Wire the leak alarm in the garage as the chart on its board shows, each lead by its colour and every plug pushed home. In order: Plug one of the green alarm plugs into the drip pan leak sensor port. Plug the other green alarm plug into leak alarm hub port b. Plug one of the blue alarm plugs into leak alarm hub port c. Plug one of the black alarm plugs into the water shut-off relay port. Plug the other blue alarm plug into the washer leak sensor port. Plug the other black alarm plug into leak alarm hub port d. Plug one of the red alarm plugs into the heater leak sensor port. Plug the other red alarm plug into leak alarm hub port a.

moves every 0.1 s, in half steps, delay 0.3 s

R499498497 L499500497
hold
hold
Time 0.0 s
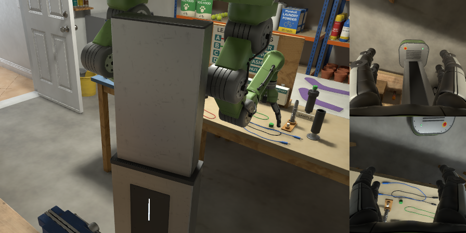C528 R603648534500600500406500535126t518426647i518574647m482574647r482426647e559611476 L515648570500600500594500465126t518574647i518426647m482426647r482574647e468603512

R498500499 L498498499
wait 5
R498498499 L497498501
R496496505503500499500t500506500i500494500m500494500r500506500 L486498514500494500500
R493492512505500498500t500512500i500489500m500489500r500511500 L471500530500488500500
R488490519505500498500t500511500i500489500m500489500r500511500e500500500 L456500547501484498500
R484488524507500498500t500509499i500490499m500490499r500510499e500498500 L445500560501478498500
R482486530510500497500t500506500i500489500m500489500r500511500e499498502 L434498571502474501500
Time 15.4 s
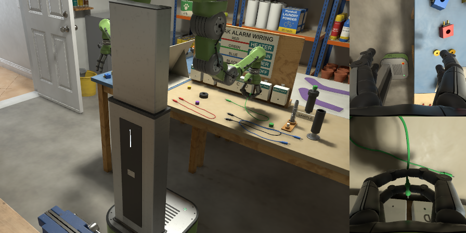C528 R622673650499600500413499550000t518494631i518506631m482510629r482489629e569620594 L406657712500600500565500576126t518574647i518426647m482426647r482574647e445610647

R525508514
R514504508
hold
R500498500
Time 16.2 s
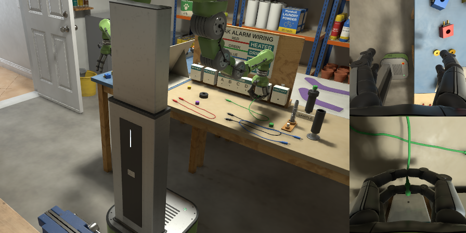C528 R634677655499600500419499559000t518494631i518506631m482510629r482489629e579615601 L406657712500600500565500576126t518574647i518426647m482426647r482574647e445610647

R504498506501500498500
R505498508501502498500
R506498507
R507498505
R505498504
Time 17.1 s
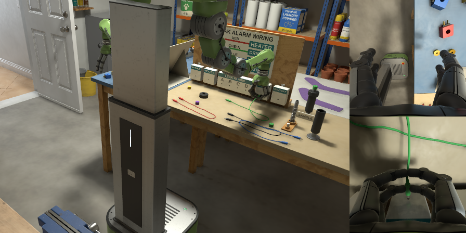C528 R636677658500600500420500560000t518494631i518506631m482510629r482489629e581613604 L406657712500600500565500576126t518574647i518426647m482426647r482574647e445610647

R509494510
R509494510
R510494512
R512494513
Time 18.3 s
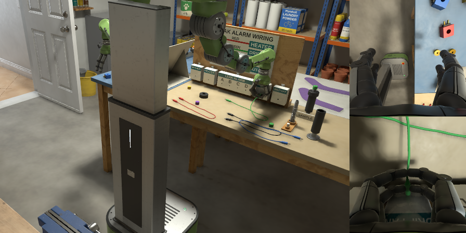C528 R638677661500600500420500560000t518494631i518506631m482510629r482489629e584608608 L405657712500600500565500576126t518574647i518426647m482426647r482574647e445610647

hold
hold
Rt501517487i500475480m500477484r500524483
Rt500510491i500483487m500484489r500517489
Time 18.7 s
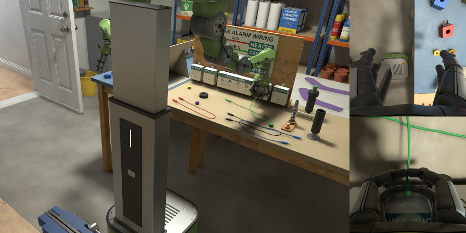C528 R638677661500600500420500560000t518494631i518506631m482510629r482489629e583610607 L406657712500600500565500576126t518574647i518426647m482426647r482574647e445610647

Rt500497497i500500496m500498497r500503497
R497494497t500489500i500511500m500507501r500494501
R498486495t500488501i500513501m500508501r500492501
R493478491500498500500i500512502m500509502r500492502
R477474481500492500500t500497500i500505501m500504501r500496501
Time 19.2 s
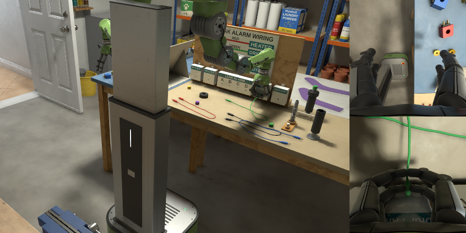C528 R638676661500600500420500560000t518493630i518506630m482510629r482489630e583610607 L406657712500600500565500576126t518574647i518426647m482426647r482574647e445610647

R458474471500482500500i500501500m500501500r500499500
R439476470500464500500t500501500r500501500
R430478475499446502500m500499500
R433484489497436501500
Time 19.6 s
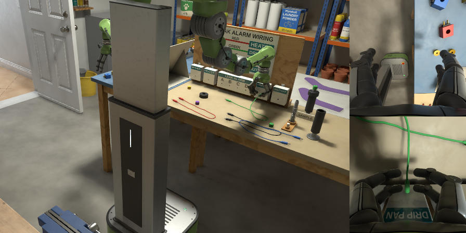C528 R636672659500600500418500558022t518481631i518519631m482519631r482481631e581611604 L406657712500600500565500576126t518574647i518426647m482426647r482574647e445610647

R445492503497434501500
R454500513499432502500
R459504518499432502500
R461506519500434500500
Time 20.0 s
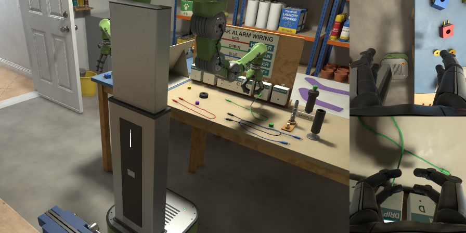C528 R622668655501600501403501525021t518482631i518519631m482518630r482482631e571617598 L406657712500600500565500576126t518574647i518426647m482426647r482574647e445610647

R460510521500436500500
R459512523500434500500
R457520524500436500500
R458532525501450503500e484498507 Le500502500
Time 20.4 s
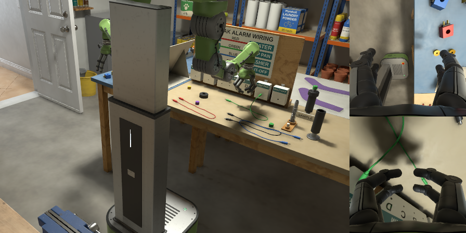C528 R613668659500600500403500475021t518482631i518519631m482518631r482482631e566617598 L406657712500600500565500576126t518574647i518426647m482426647r482574647e445610647

R464540521501466503500
R473536513502482501500
R482528508
R493514502
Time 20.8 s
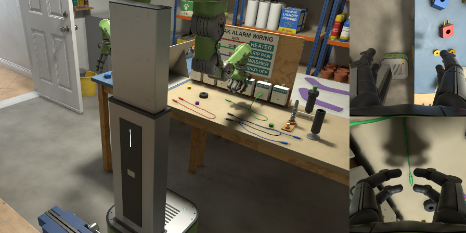C528 R604673664500600500424500435021t518482631i518519631m482518631r482482631e563617600 L406657712500600500565500576126t518574647i518426647m482426647r482574647e445610647

hold
hold
R501498498
hold
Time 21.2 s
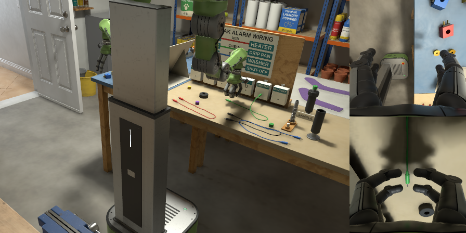C528 R600680667500600500429500429021t518482631i518518631m482518631r482482631e561618600 L406657712500600500565500576126t518574647i518426647m482426647r482574647e445610647

hold
R501514498
R501528498498500499500
R501536498
R501538498
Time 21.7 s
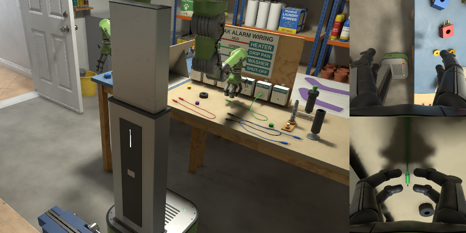C528 R600680667500600500429500429021t518482631i518518631m482518631r482482631e561618600 L406657712500600500565500576126t518574647i518426647m482426647r482574647e445610647

R499532497
R499522497
R499512497
R501506496
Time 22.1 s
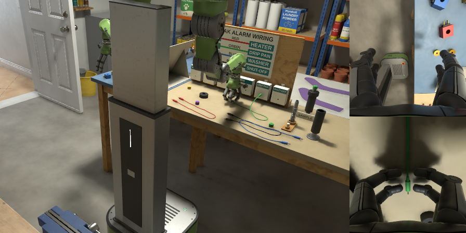C528 R600688667500600499429499429021t518482631i518518631m482518631r482482631e561620601 L406657712500600500565500576126t518574647i518426647m482426647r482574647e445610647

hold
hold
hold
Rt500504500i500495500m500495500r500505500
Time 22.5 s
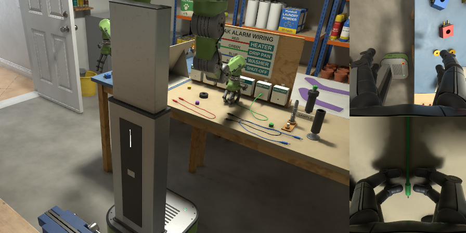C528 R600690667500600500429500429020t518482630i518518631m482518631r482482630e561620601 L406657712500600500565500576126t518574647i518426647m482426647r482574647e445610647

R501502496503502499500
Rt500504500i500495500m500495500r500505500
R500502496500500500500t500503500i500495500m500495500r500505500
Rt500503500i500495500m500495500r500505500
R499502497t500503500i500495500m500501500r500499500
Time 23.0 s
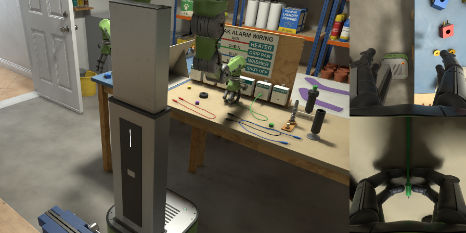C528 R600690667501600501429501430013t518486630i518514630m482514630r482486630e561621601 L406657712500600500565500576126t518574647i518426647m482426647r482574647e445610647

Rt500504500i500495500m500501500r500499500
Rt500504500i500495500
Rt500504500i500495500
Rt500504500i500495500
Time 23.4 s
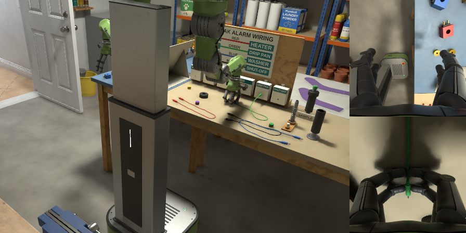C528 R600690667500600500429501430004t518489631i518509630m482513631r482487631e561621600 L406657712500600500565500576126t518574647i518426647m482426647r482574647e445610647

Rt500504500i500495500
Rt500503497i500494496m500494497r500506497
Rt500510492i500484488m500484490r500516490
Rt500516487i500476480m500476483r500524483
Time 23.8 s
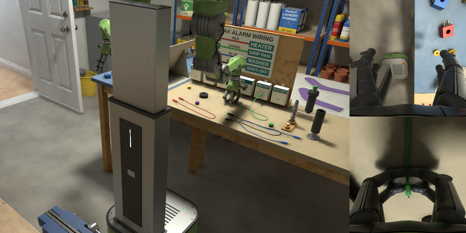C528 R600690667501600500429501430000t518492632i518507632m482513631r482487631e561621601 L406657712500600500565500576126t518574647i518426647m482426647r482574647e445610647

R500494496t500518486i500475479m500476482r500525482
R500486496t500517487i500475480m500477483r500524483
R501470498m500477484
R499462497
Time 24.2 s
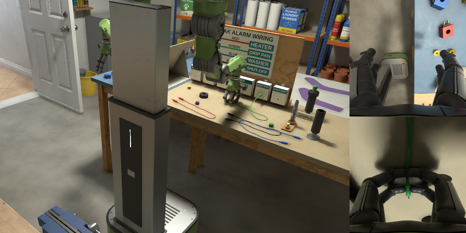C528 R600690667501600500429501430000t518492630i518505630m482510629r482489629e561621601 L406657712500600500565500576126t518574647i518426647m482426647r482574647e445610647

R499472497
hold
hold
hold
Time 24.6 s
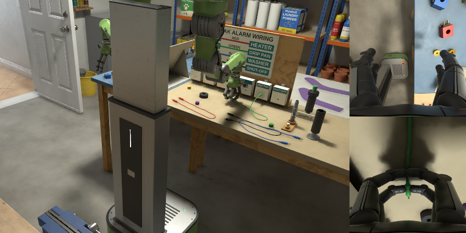C528 R600684667501600501429501430000t518493630i518505630m482510629r482490629e561620600 L406657712500600500565500576126t518574647i518426647m482426647r482574647e445610647

hold
hold
hold
hold
hold
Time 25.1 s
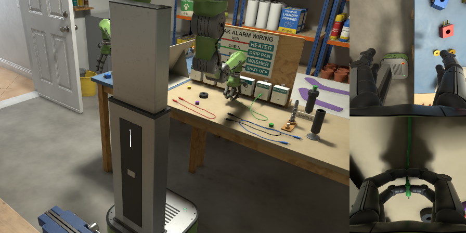C528 R600684667500600500429500430000t518493630i518505630m482510629r482490629e561620600 L406657712500600500565500576126t518574647i518426647m482426647r482574647e445610647

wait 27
R501496498500504500500
R499478504500516500500
R496458511499532502500
R495442519499550502500
R495440524500562500500
